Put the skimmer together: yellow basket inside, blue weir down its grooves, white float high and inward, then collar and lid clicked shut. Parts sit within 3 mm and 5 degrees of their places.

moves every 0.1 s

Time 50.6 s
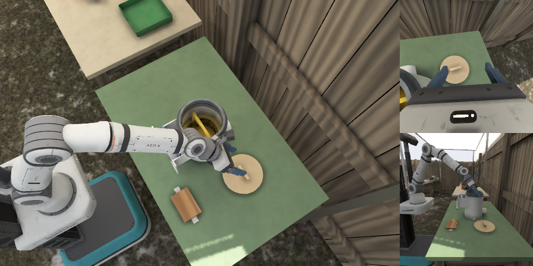C569 R535746319571570499528471409090e412658307

R513550498509489492500
R511551501510490494500
R510551504511490496500
R509550505513489497500
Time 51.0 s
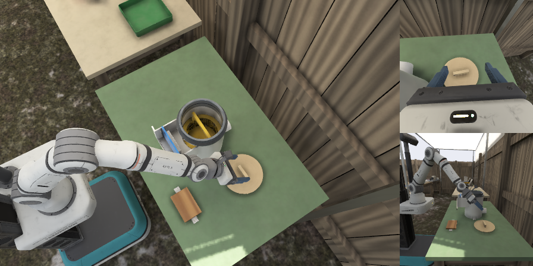C569 R539765319575564518538480410090e425667303

R509549505514489497500
R508545505514490498500
R506537505513492499500
R504527503510493499500
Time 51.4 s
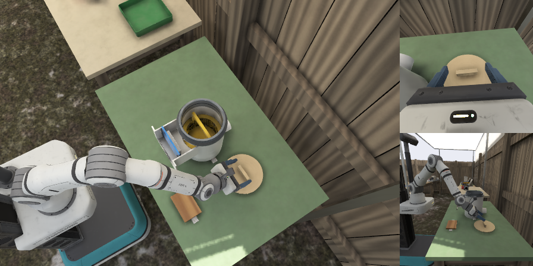C569 R543786322572555543552498415090e440682298

R502514502506496499500
hold
hold
R500499500
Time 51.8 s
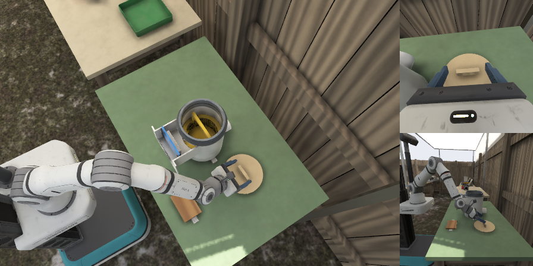C569 R543788322571553546554501416090e442686296

R501501500
R504509502
R507517504499499500500
R507521504
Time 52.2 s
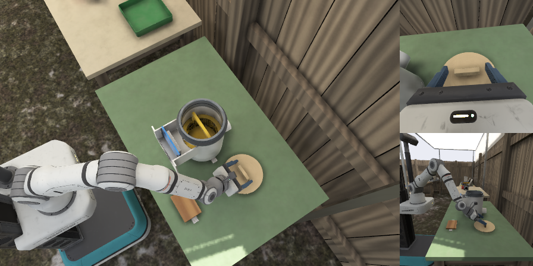C569 R545794323571553546555500416090e445689297

R506519503
R504516503
R503513502
R502507501
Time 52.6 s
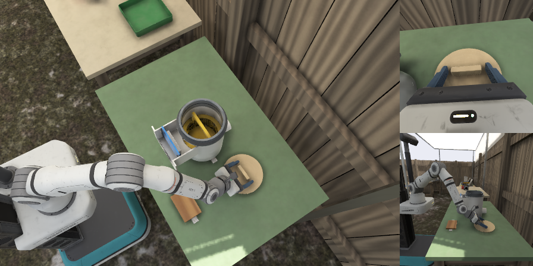C569 R547800324571553546555500416090e448696297

R500502500
hold
hold
R500500499500499500467
hold
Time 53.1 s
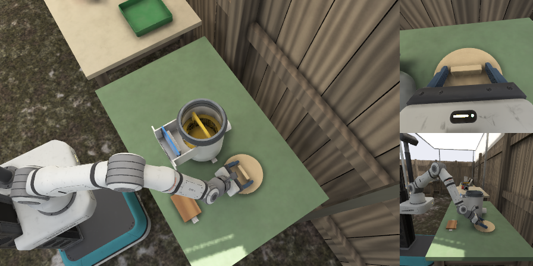C569 R547800324570553547555500417090e449696297

hold
hold
hold
hold
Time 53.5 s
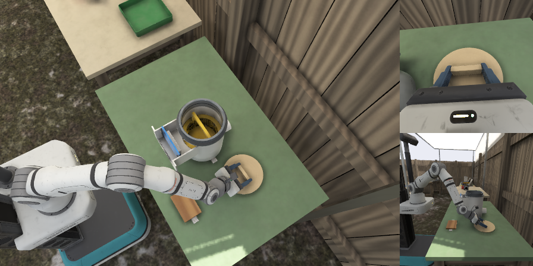C569 R547800324570553547556500417070e449696297

R500497500
R500482500
R500464501
R498450502
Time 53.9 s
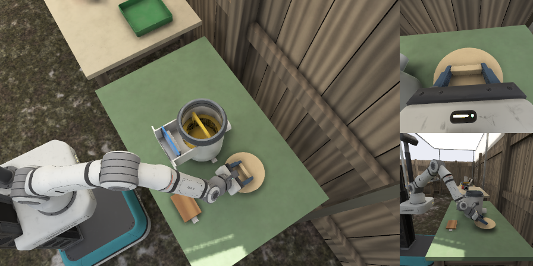C569 R547790324570554547556500417070e446691297

R497446502500501500500
R497444502
R497445503
R497445503
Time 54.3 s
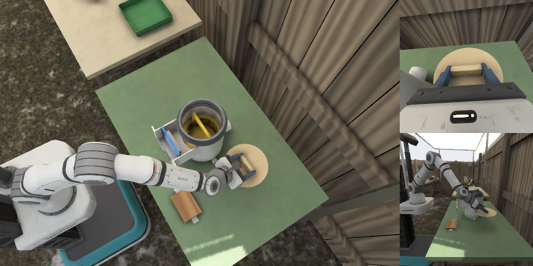C569 R546767325570554546555500416070e435676298

R497445503
R495444505500500499500
R492446507
R485450512500501500500
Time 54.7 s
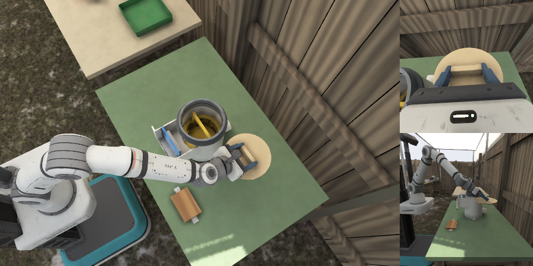C569 R542743328571554546555500416070e423665299

R479455518
R471465525
R465475531
R461487534
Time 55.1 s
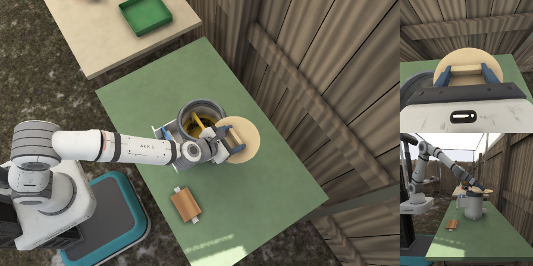C569 R529730340571554546554500416070e408655303

R459496535
R458502535
R458503534500500500500
R462505532
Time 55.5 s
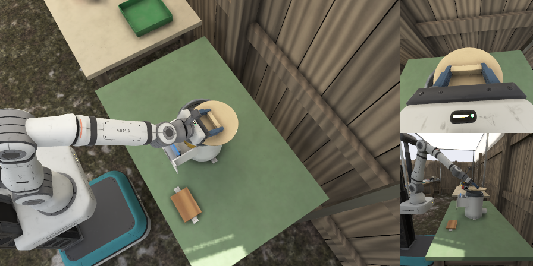C569 R513730353571553545554500416070e395649307

R468508527
R480512517
R491513507
R498509501
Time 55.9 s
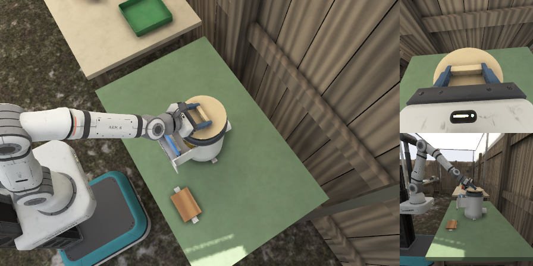C569 R504735361571553545554500416070e392648310

hold
hold
hold
R499502500
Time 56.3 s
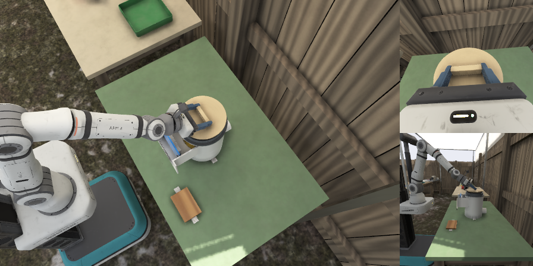C569 R504736361571553545554500416070e392648310

R498505501
R498506501
R499507500
R500508500
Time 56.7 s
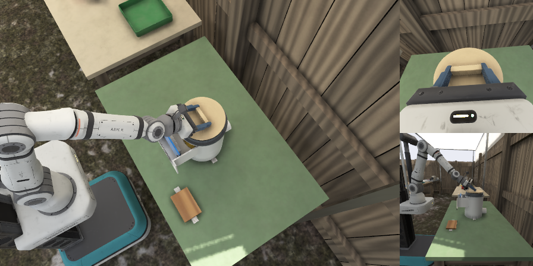C569 R503739361571553545554500416070e393649310

R500509500
R500509500
R499513499500500501500
R499517500
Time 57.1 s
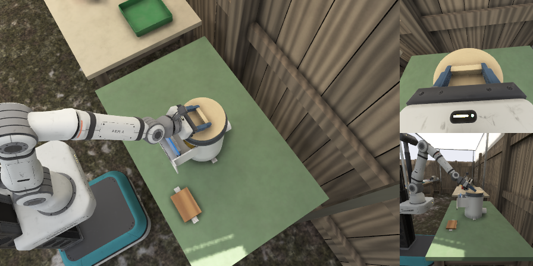C569 R503740361572551546554500416070e395649311

R499521500
R499521500
hold
R499516500
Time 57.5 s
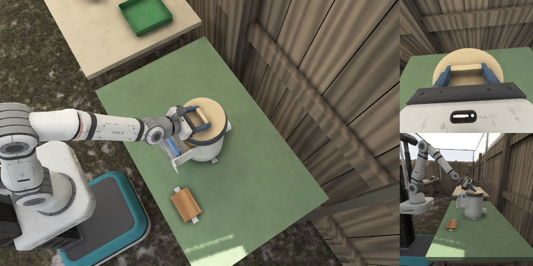C569 R503740361573550546553499415070e396650311

R499512500
R499509500
R499506500
R500505500
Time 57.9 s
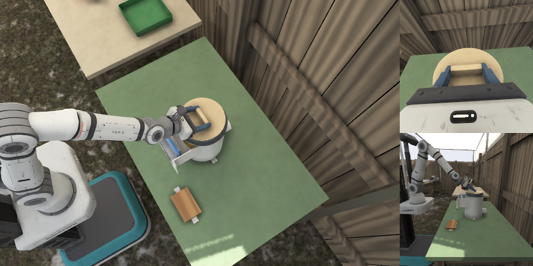C569 R503740361573551546554499416070e395650311

hold
hold
R499505500500500503520
R499504500
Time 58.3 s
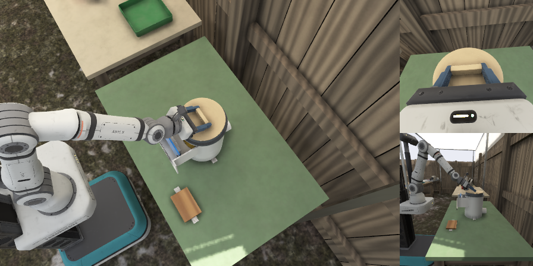C569 R503740361572552546554499416070e395650311

hold
R499503501
R500502501
R500501500
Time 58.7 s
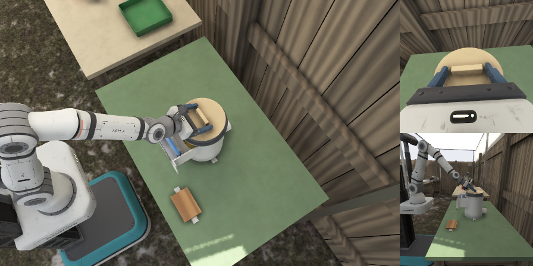C569 R503740361571553546554500416090e395650311

R499500499500500501500
R497496498500500500500
R493487496500500499500
R489478493500500498500
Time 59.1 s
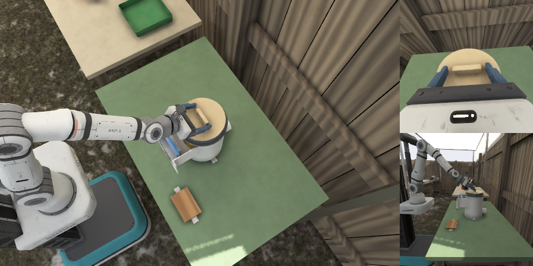C569 R501736360572552546554500416090e392648310

R484471489
R480468487
R480469487
R483473489
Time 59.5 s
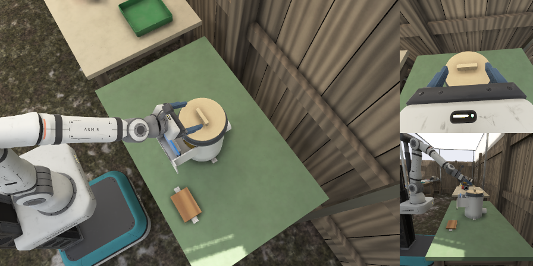C569 R493723355572552546554499416090e378644304

R488480492
R491486494500501500500
R495493497
R499498499
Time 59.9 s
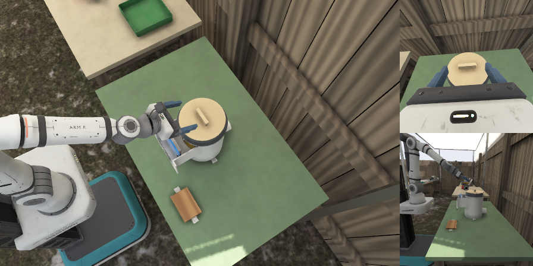C569 R489718353572552545554499416090e370643301

hold
hold
hold
hold
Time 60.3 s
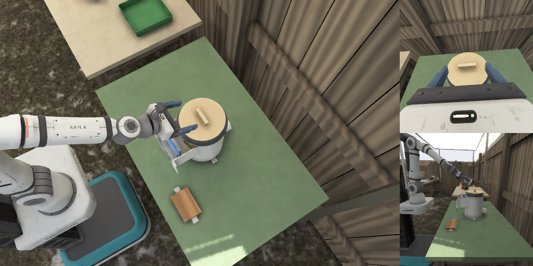C569 R490718353572552545554499416090e370643301

R500500500
hold
hold
hold
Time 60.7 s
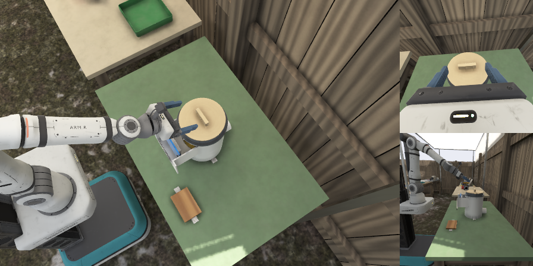C569 R490718353572552545554499416090e370643301

done
